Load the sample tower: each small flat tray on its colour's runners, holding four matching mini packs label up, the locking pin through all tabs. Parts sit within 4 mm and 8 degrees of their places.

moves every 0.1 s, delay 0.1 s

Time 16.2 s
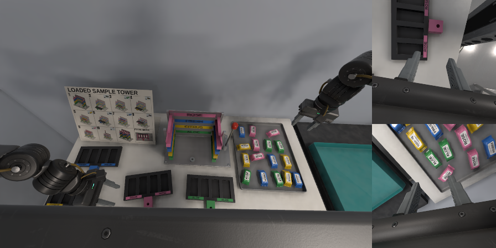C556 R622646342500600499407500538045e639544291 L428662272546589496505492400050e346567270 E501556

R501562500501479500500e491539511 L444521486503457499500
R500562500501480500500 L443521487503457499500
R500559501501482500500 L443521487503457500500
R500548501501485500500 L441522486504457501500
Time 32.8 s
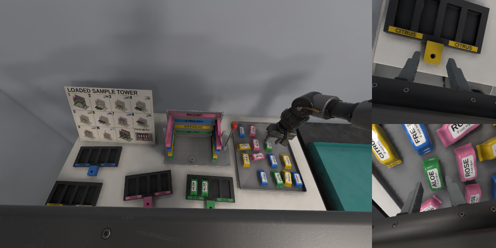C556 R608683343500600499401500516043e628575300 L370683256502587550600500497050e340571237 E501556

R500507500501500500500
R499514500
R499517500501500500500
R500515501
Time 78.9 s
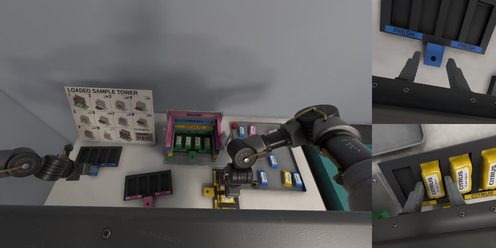C556 R543690288500600501497501400040e595596312 L383684305501597526600499501050e344572262 E501556

R500490500
R501481500
R506480500500504500500
R514484500499509501500
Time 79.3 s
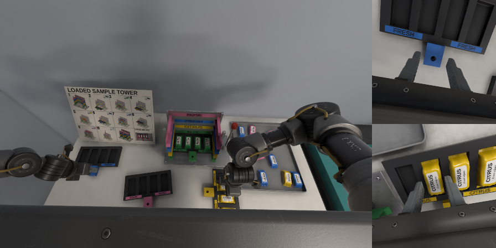C556 R543686288500600501497501400040e594594314 L383684305501597526600499501050e344572262 E501556

R529487500500519502500
R543489499500528502500e555483478
R553489499501534502500e567480467
R557489501501537503500e570477454
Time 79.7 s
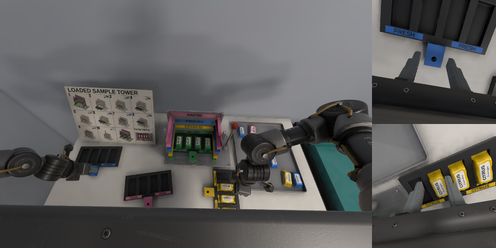C556 R554680288498600501472500404040e609588309 L384685305501597526600499501050e345572262 E501556

R558490502502538503500e570476444
R557492504503538503500e562475439
R556496504503538502500e551477440
R554500505503538502500e540480443
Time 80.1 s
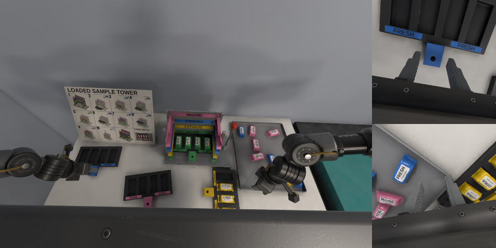C556 R577676289496600505427500432040e636578289 L383684305501597526600499501050e344572262 E501556

R554506506503538502500e530483449
R554511506503539501500
R552515506503538501500
R548516506503535500500
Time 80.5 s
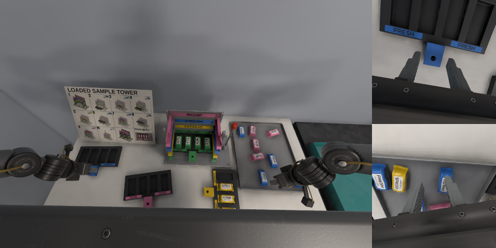C556 R600678292498599511402500480040e650571268 L383684305501597526600499501050e344571262 E501556

R538514504502527500500
R525510503501518500500
R512505502501509500500
hold
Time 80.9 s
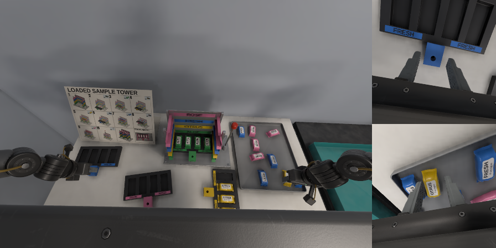C556 R615684294502599513402499520040e652570260 L383684305501597526600499501050e344571262 E501556

hold
R500499500500500500500
R500500500
hold
R497501504498500500500
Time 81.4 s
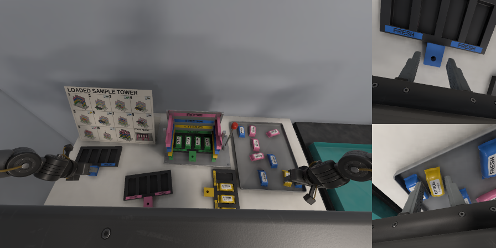C556 R617684294503599514403500523040e653570260 L383684305501597526600499501050e344571262 E501556

R493501510494500501500
R489502516491500502500
R488504518490500502500
R491506514492500501500
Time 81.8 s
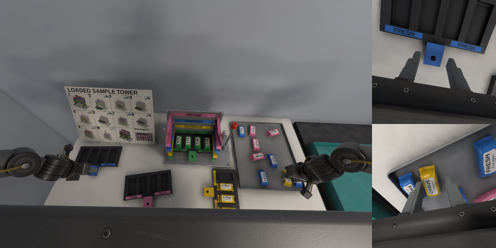C556 R614685298501600507403500523040e650571266 L383684305501596526600499501050e344571263 E501556

R496507507
R499507501
hold
R498502499
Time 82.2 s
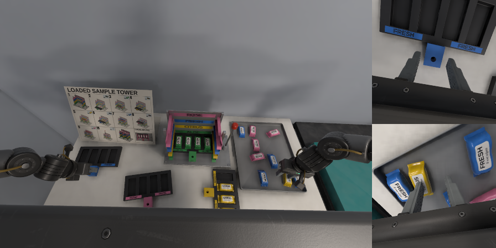C556 R612687301501600500403501523040e647574273 L383684305501597526600499501050e344571262 E501556

R494502501e497500506
R492502502500500501500
hold
R500499499501500501497
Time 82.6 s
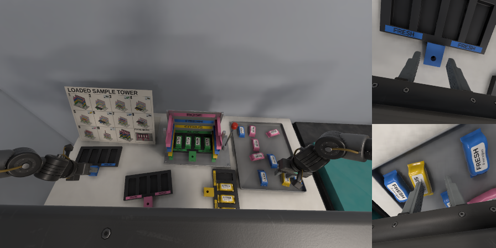C556 R610687302501600500403501523041e646574275 L383685305501597526600499501050e344572262 E501556

R504493498503500500497
R510490496506500499500
R516493493511501498504
R515497493510501497500
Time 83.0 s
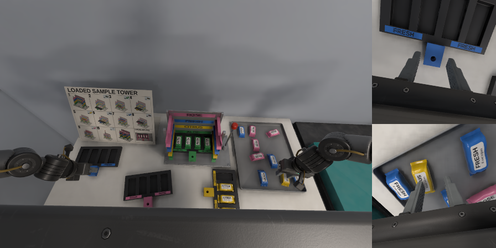C556 R611685301501600504403500523038e648573271 L383684305501597526600499501050e344572262 E501556

R509498495506501498500
R502499500502500500500
hold
hold
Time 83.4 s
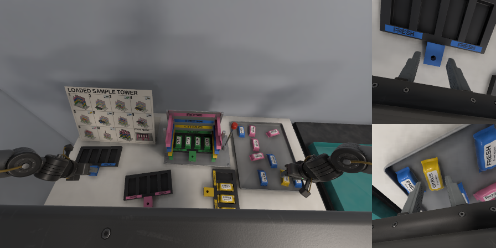C556 R616684299503599513403500524041e651571265 L383684305501596526600499501050e344572263 E501556

hold
R500500499
hold
hold
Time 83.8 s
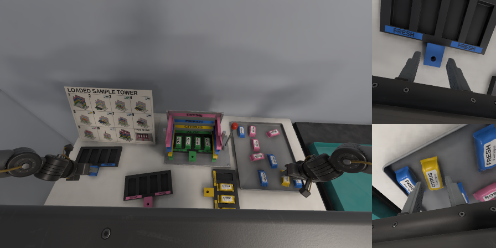C556 R616684299503599513403500524041e651571264 L383684305501597526600499501050e344572262 E501556

hold
R500506501
R500511501
R500513501
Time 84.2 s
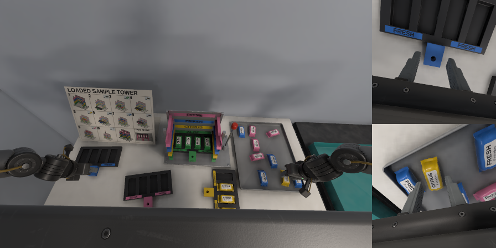C556 R616685299503599513403500524041e651571265 L383684305501597526600499501050e344572262 E501556

R500512501
R500508500
R500503500500500500485
hold
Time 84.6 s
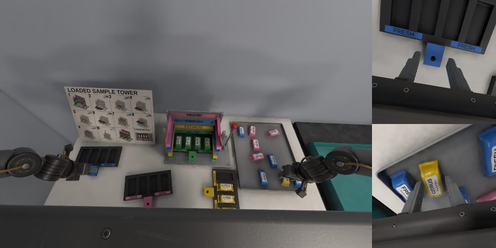C556 R615690300503599513403500524041e649574266 L383684305501597526600499501050e344572262 E501556

hold
hold
R500498500
R500490500500500500494
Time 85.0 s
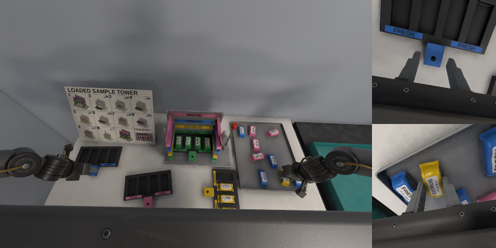C556 R616690300503599513403500524031e649574266 L383684305501597526600499501050e344572262 E501556

R499481500500499500500
R494477500500496500500
R486477500500491500500
R471479500500480500500
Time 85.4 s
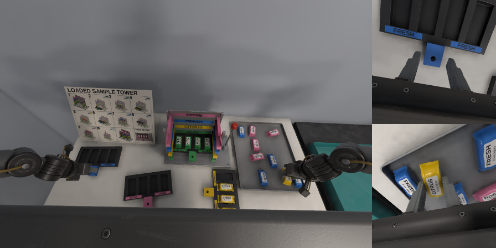C556 R615683300503599513402500522031e651571264 L383684305501597526600499501050e344572262 E501556

R457481500500471500500e494499518
R448484500500465500500e488503529
R445487500500462500500e484505535
R445491500500462500500e478509539
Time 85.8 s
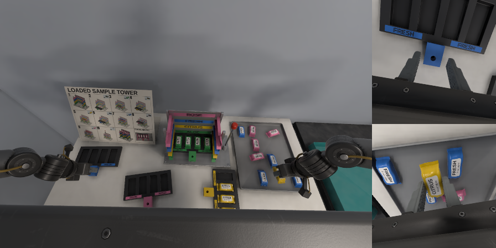C556 R599675300498599514401500485031e649570271 L383684305501597526600499501050e344572262 E501556

R446496501500463500500e473512542
R445501501500462500500e468517543
R446506501499462500500e464518543
R447511501499463500500e459520541
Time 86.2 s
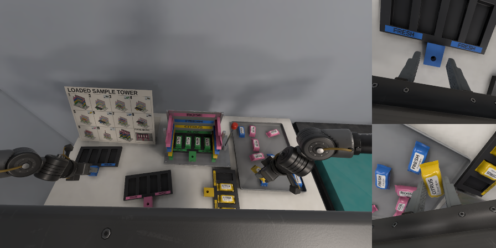C556 R576673300491599511424500436031e638575287 L383684305501597526600499501050e344572262 E501556

R448515502500463500500e456520538
R449519502500464500500
R453520503500466500500
R464517502500474500500
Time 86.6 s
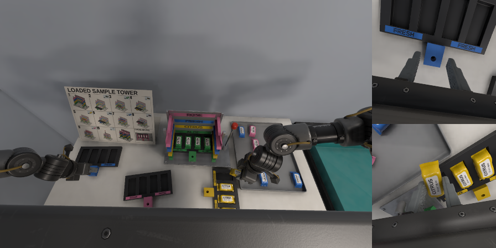C556 R555679300487599504467500406031e620584303 L383684305501597526600499501050e344572262 E501556

R477512501500483501500
R489507500500491501500
R496502500
R500500500
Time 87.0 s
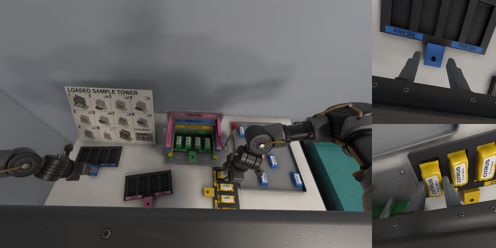C556 R544685301486599500495500400031e610589308 L384685305501597526600499501050e345572262 E501556

hold
hold
R500504499
R501509498500499500500
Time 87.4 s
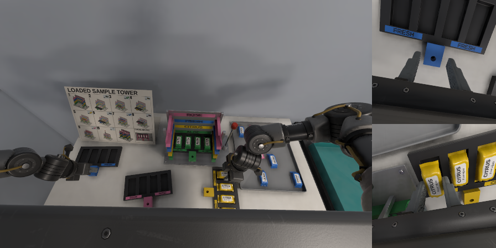C556 R544685301486599500495500400031e609589309 L383684305501597526600499501050e344572262 E501556

R501512498
R501510500
R500506500
R500502500501500500515
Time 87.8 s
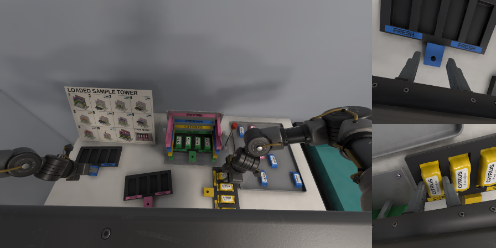C556 R544689300486599500496500400031e609592307 L383684305501597526600499501050e344572262 E501556

R500500500501500500509
hold
hold
R501499500
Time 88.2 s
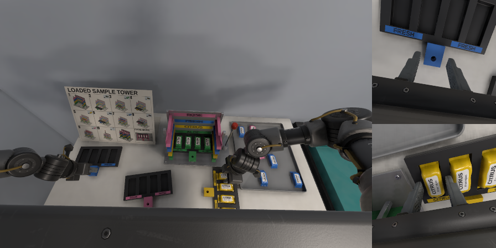C556 R544690300486599501496500400040e609592307 L383684305501597526600499501050e344572262 E501556

R501493500
R502487500
R502486500e500488506
R501490499e498490506
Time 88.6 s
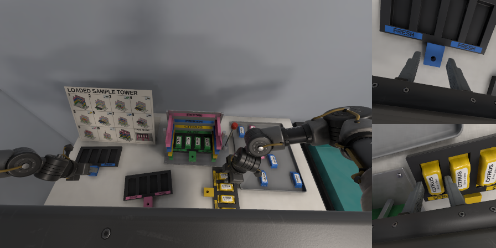C556 R544687300486599501496501400040e610590307 L383684305501597526600499501050e344572262 E501556

R498489498499498499500e494493507
R494488493499496498510e488494510
R483488484500495496500e468499518
R472491474500496493500e446507524
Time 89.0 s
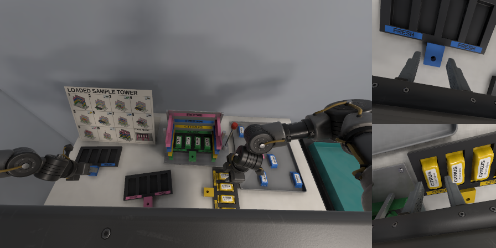C556 R543682299487599500498500400040e608587310 L383684305501597526600499501050e344572262 E501556

R464499468500501492500e429515523
R462507468500505493500
R469511473500505494500
R478510482500503496500e451510503
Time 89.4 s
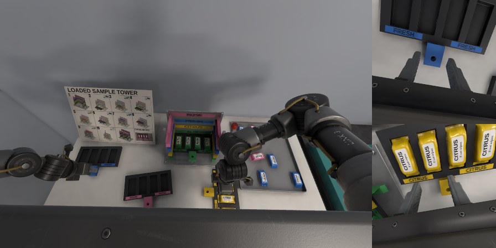C556 R531681287496600500498500400050e583592318 L383684305501597526600499501050e345572262 E501556

R490506491500502498500e472502502
hold
hold
hold
